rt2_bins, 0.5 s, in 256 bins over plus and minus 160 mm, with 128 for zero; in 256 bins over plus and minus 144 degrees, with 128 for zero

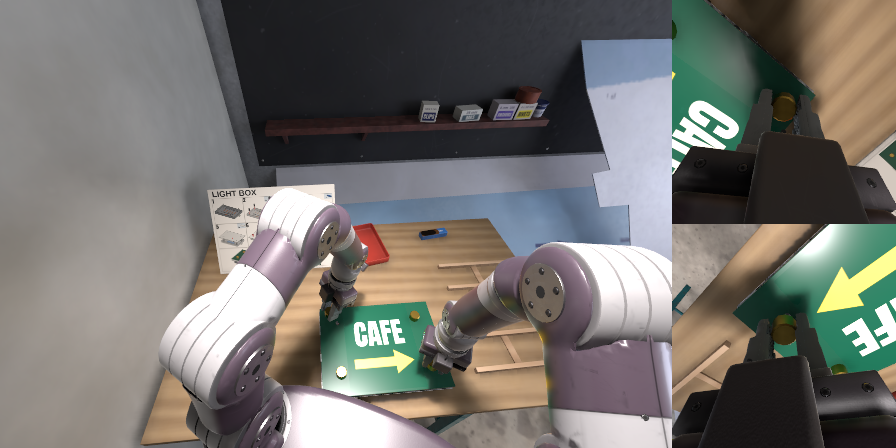R 307 -127 109, -1 -1 -100, 12 99 -1, 26. L 356 156 110, -20 18 -96, 62 79 1, 26. Base. Camera 20 26 796, 68 23 -70, 32 -95 0

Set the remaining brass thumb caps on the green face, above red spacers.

0 128 128 128 128 128 128 211 126 112 128 128 128 129 211 128 128 128
